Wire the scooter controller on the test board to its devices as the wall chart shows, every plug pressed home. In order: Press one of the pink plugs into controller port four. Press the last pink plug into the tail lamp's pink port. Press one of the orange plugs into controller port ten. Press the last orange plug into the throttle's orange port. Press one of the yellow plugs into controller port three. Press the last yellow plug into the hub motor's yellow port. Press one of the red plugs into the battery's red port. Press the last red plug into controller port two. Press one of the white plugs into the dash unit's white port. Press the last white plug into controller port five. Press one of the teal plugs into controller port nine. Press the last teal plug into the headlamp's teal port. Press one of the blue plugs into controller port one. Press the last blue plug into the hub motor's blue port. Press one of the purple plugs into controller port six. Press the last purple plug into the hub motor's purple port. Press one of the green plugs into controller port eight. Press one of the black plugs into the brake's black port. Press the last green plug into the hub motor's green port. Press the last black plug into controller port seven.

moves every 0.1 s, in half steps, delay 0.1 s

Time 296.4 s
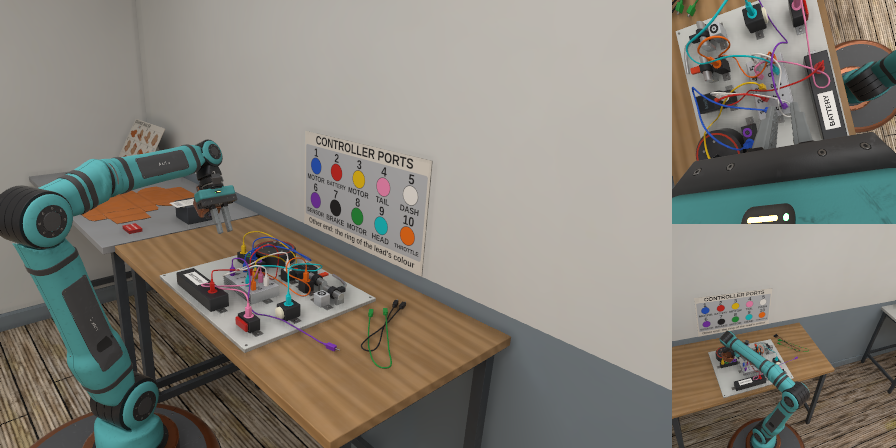C519 R422627606524590463415501447019

R560448429532582513500
R567468423532576508500
R570482420530572504500
R573490418531570501500
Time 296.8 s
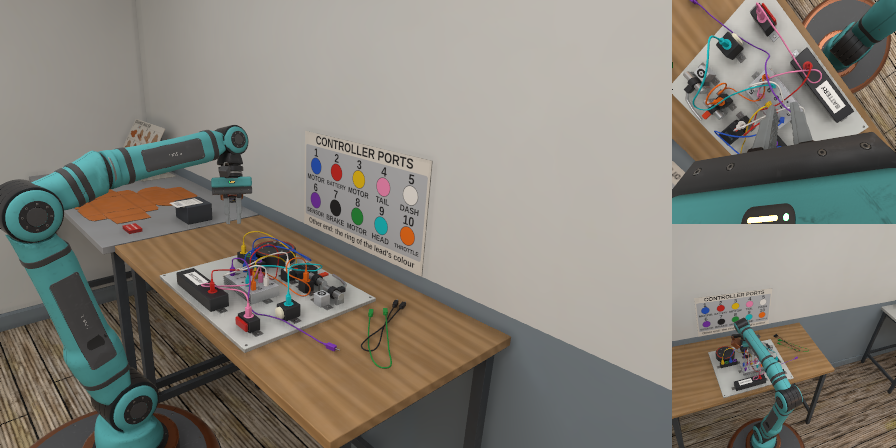C519 R430621597505596472402500482019

R576494416530570500500
R580498412530572495500
R584498408532574493500
R588500405531578488500
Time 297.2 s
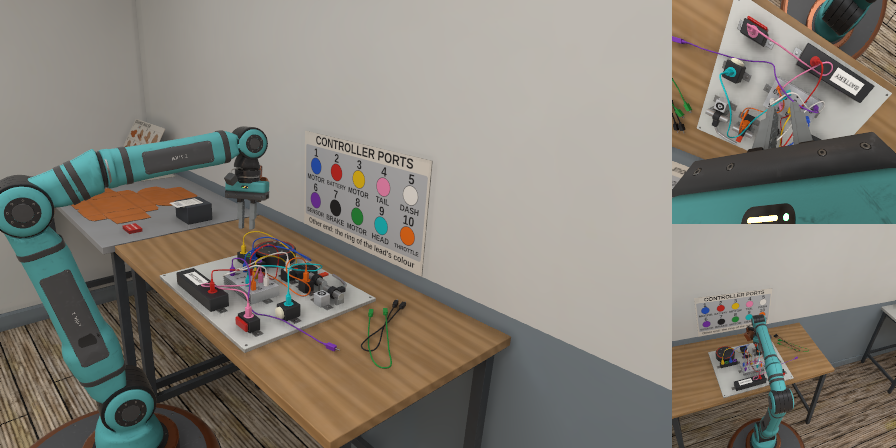C519 R442620585497599487402499519019

R593498401531582484500
R597500396531586481500
R604504388532590474500
R609510383529594468500
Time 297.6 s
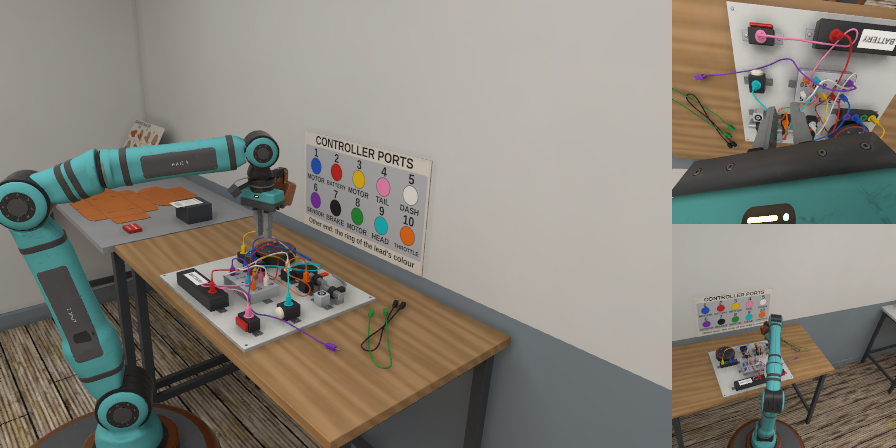C519 R456620571502600505418499558019

R609524383527598463500
R606542386522600460500
R597568395517602458500
R587590404512602454500
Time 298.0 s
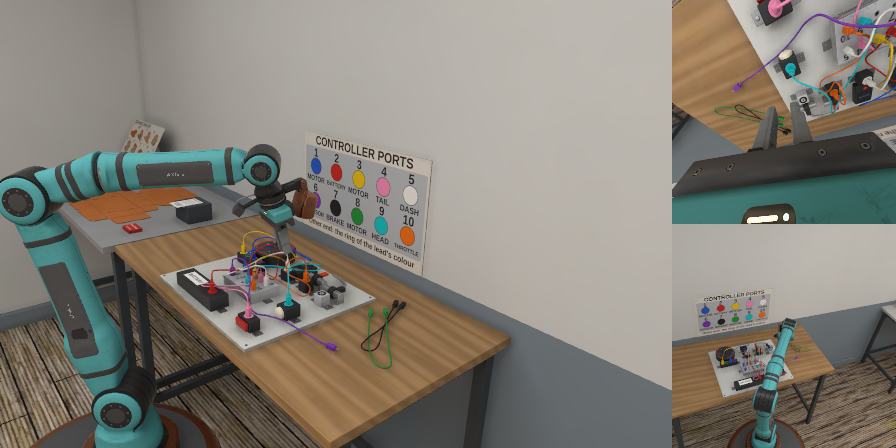C519 R473624554524596513457499590019

R572610419506600453500
R559622430499596454500
R549626445495588457500
R541622455493578462500
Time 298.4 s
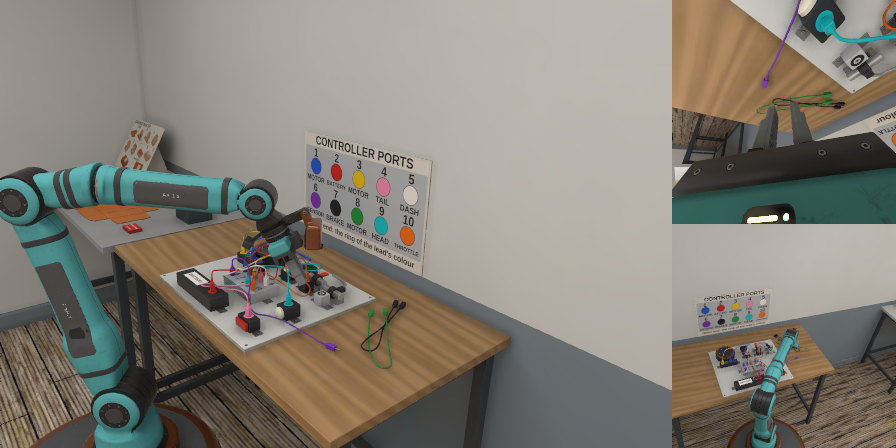C519 R484640542548588496508500600019

R536610465492560469500
R533594474492544477500
R529576480495526485500
R526560483497514493500
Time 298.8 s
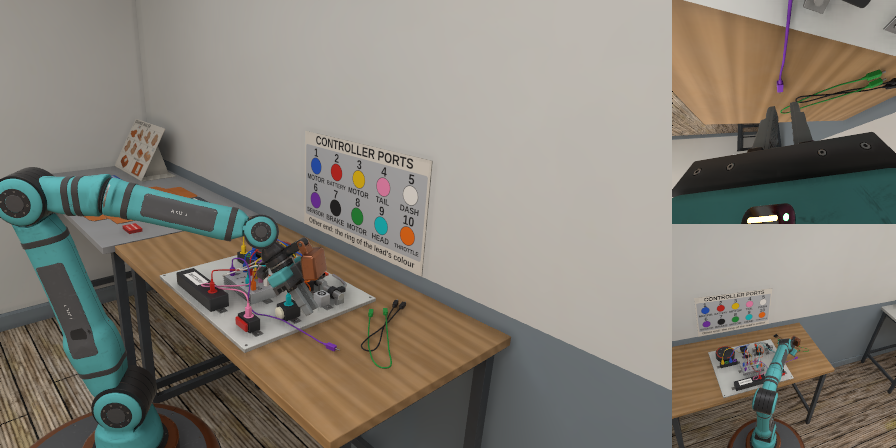C519 R490658536556579475540500592019

R520544487498506496500
R516532491
R510524493
R506514495
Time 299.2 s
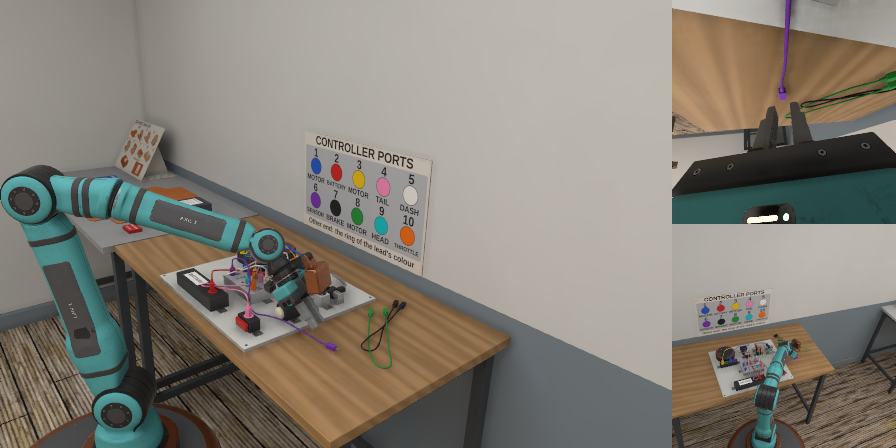C519 R493664534557578473543500590019

hold
hold
hold
hold
R505506497502510504508
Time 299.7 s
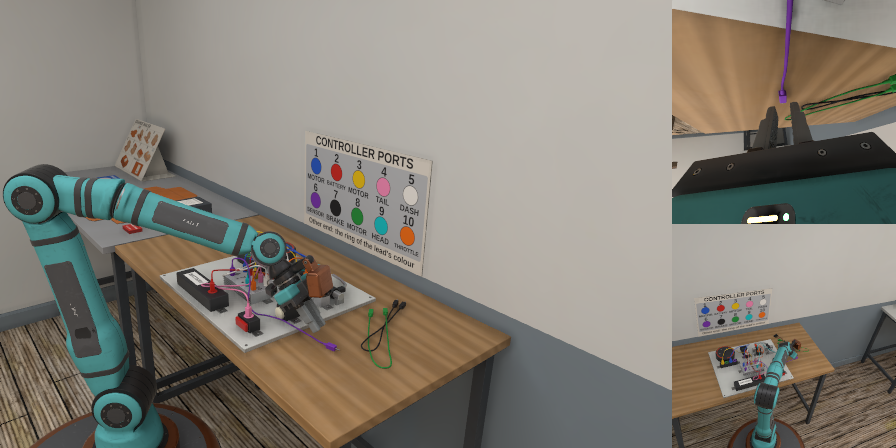C519 R494666534557578473543500590019

R513516494503518507500
R522530490506526513500
R528540484507528514500
R527542483506522510500
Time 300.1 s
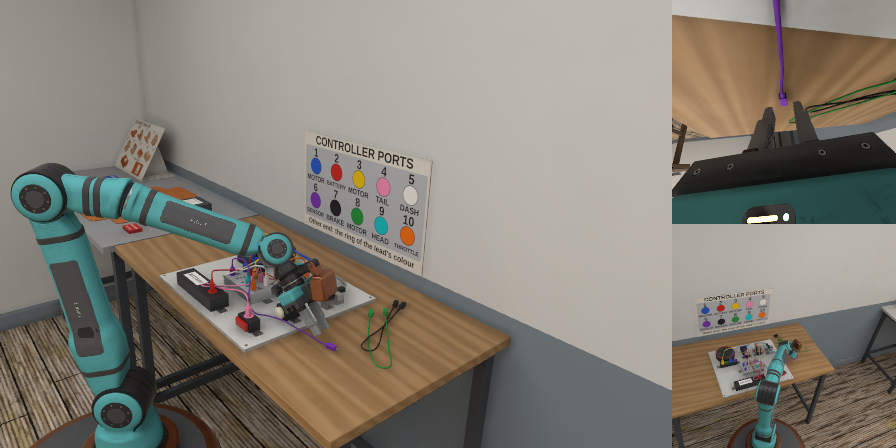C519 R496668533551580470550500586027

R525540483
R517530486
R510520490
R505510494500502500500
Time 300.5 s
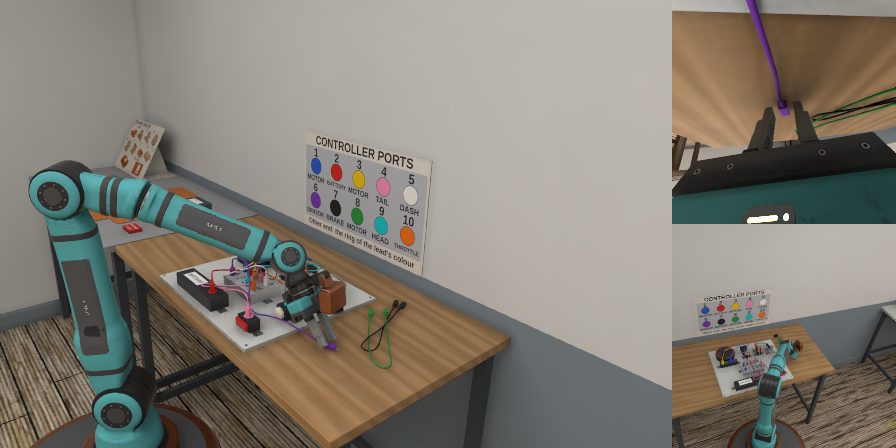C519 R500675531546583468557500582027

hold
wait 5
R496498501
hold
hold
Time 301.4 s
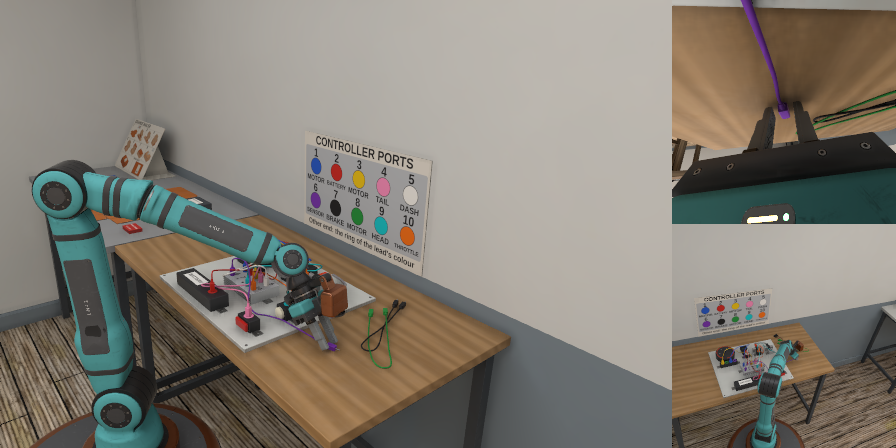C519 R500676530546583468557500582027

R497498500502500499473
hold
hold
R498496501500500500500
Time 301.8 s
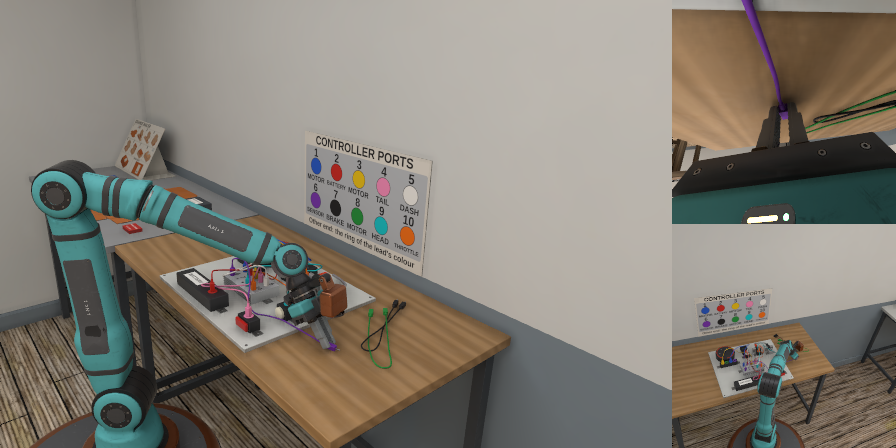C519 R500676530546583468557500582012

hold
hold
R497498500
hold
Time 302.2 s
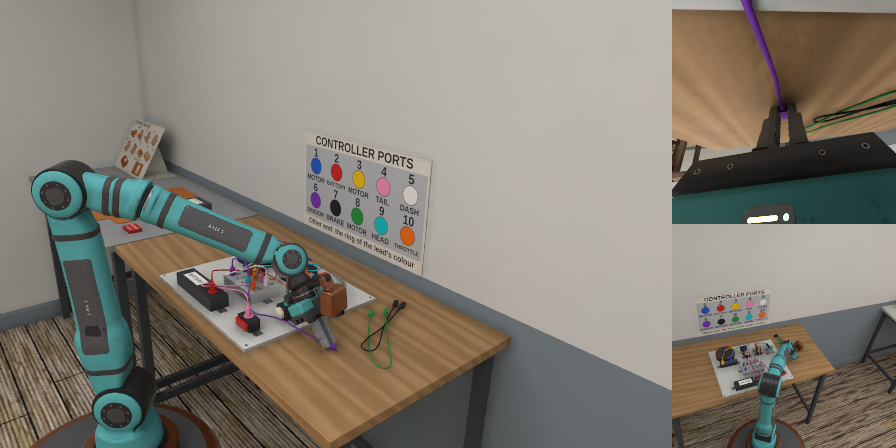C519 R500676530546583468557500582012

hold
R497488500
R497474500500496500500
R495448503502488503500
R491422508505476507500
R484388516505458511500
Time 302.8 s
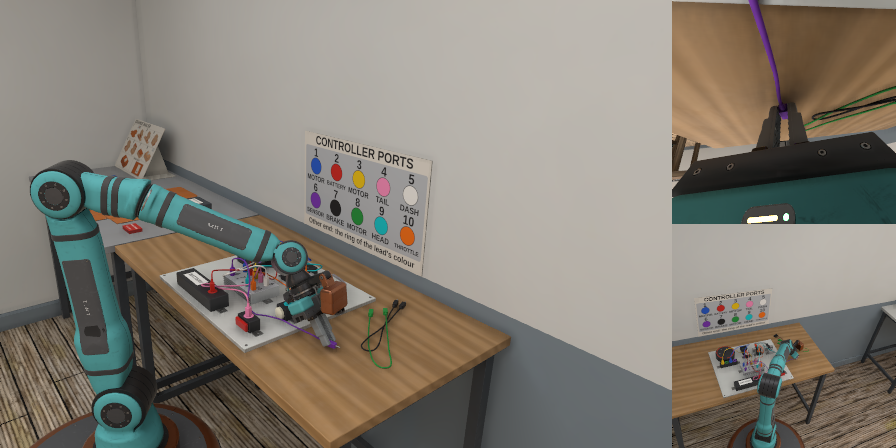C519 R500672530546583470555500584012

R478360521506440513500
R472336527506424515500
R468324535505412515500
R460312544504402511500
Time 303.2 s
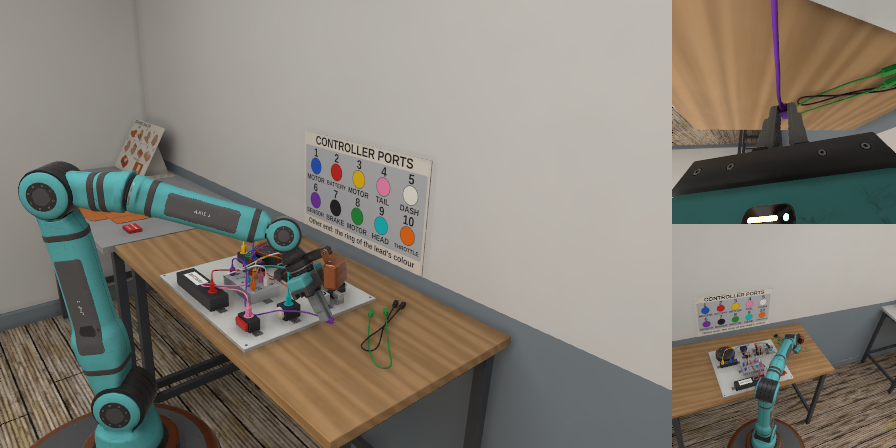C519 R497652533546587486528501596012

R451306554502394508500
R438304564502388504500
R427304573502386502500
R420310581502386502500
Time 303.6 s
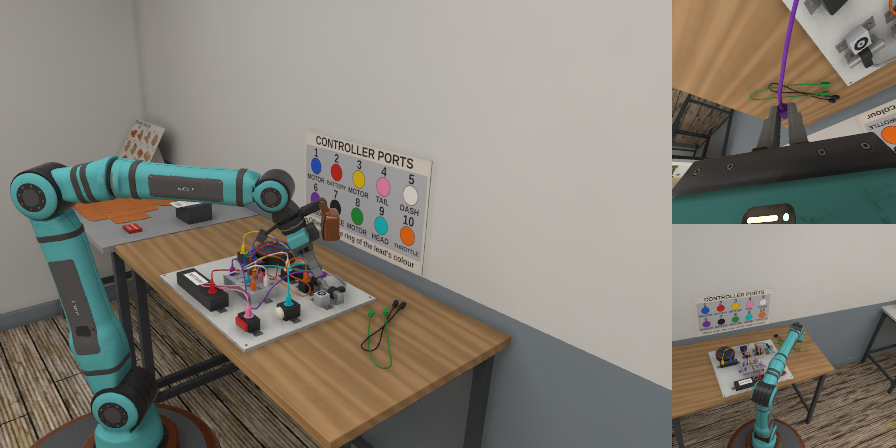C519 R491627540544590507482501598012

R413316588499386504500
R406328595495386506500
R399342599489388512500
R395362602478392517500
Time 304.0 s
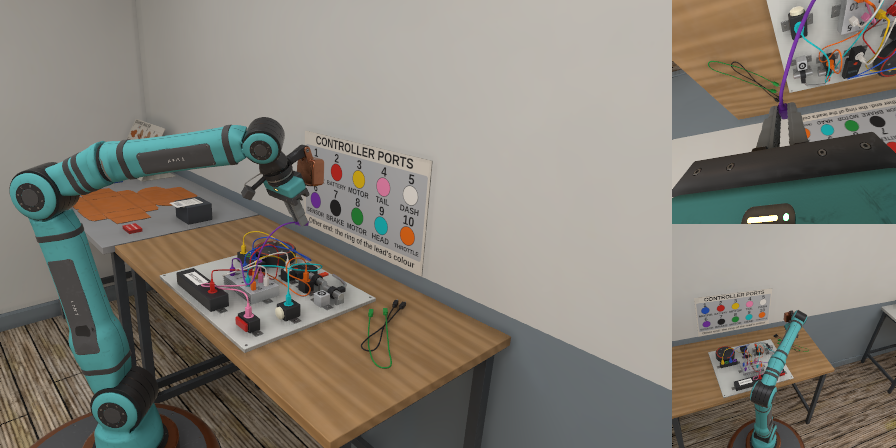C519 R479599553532590529430501572012

R395382603467398520500
R404414599459406516500
R418446597456414513500
R433480595456420507500
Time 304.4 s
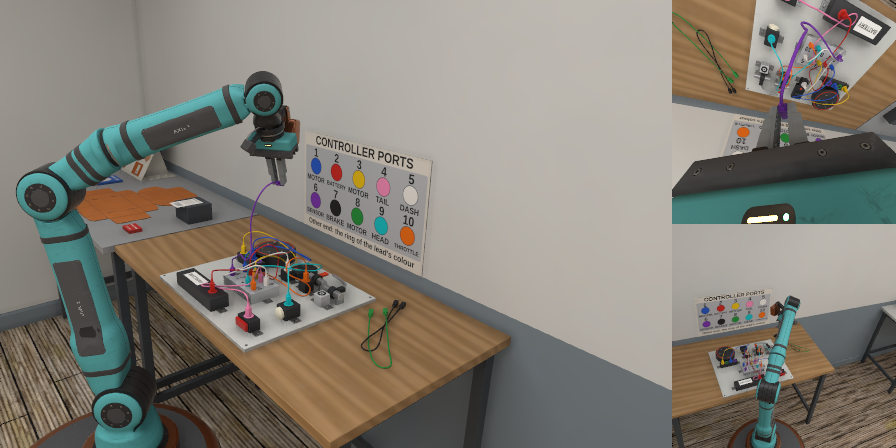C519 R463579570506597524402502519012

R448508596456422502500
R457532597458424497500
R463546599459424491500
R466554602460426487500
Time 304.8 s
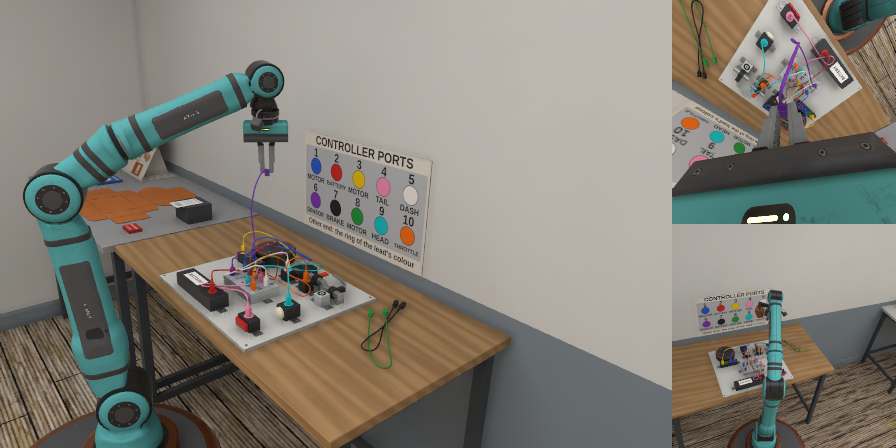C519 R455579583500600504402501483012

R467560603460426480500
R467564605462426476500
R466572606463424472500
R468584606464422467500
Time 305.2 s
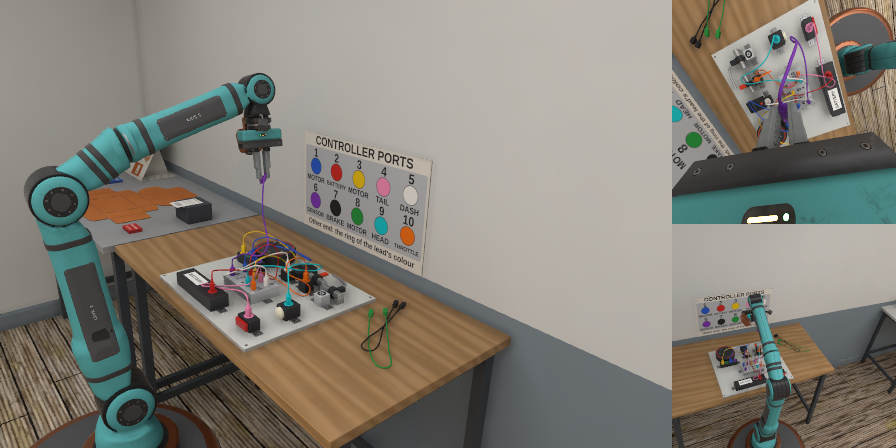C519 R451588598511598484416500446012

R470600603465418460500
R473618597470414454500
R475630589473412449500
R478638579480410448500
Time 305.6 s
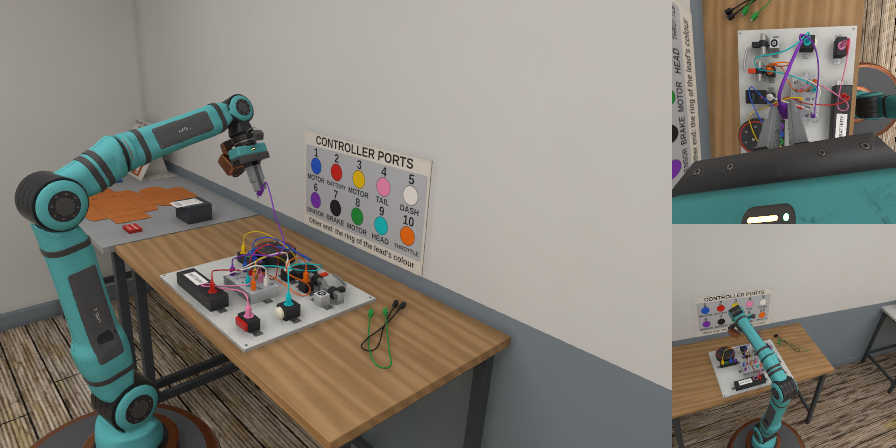C519 R446605616541588476450500414012

R480640575486408446500
R482634571494404449500
R481628566500402451500
R482618556505408459500
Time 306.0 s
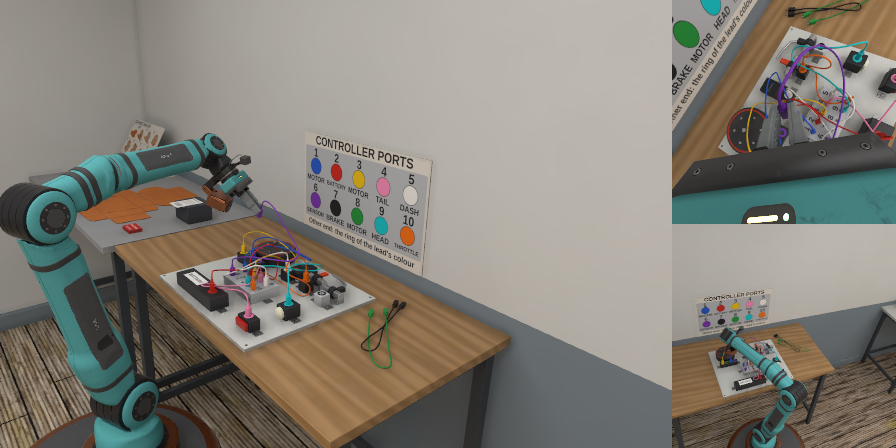C519 R444623626568573492488500401012

R484612546506418466500
R486602532507436477500
R489594522506454485500
R492582510
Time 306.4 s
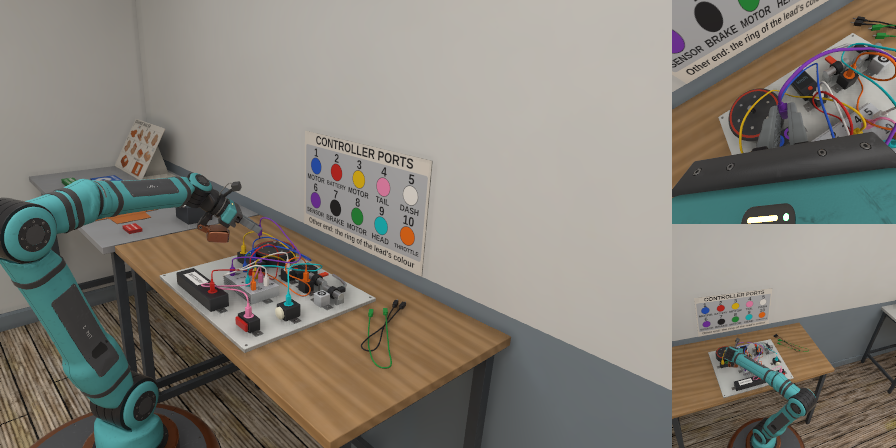C519 R442640634577558526532499405012

R494570504
R498556499
R498542499
R499528497
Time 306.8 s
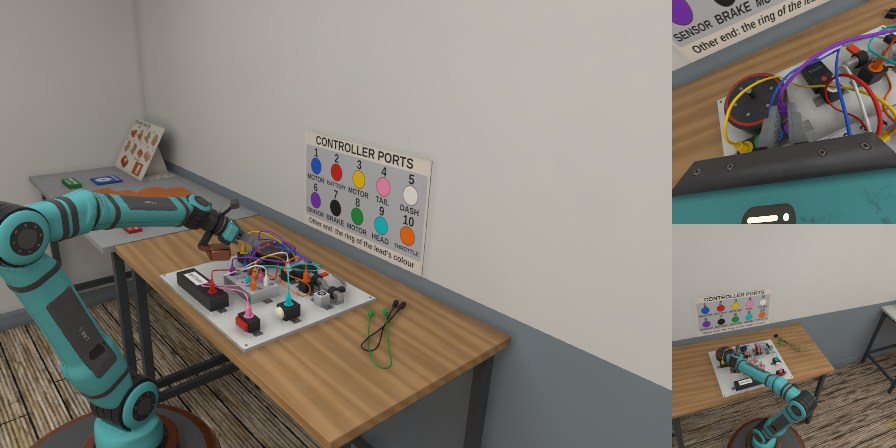C519 R441653636576555536543500410012

R498518499
hold
hold
hold
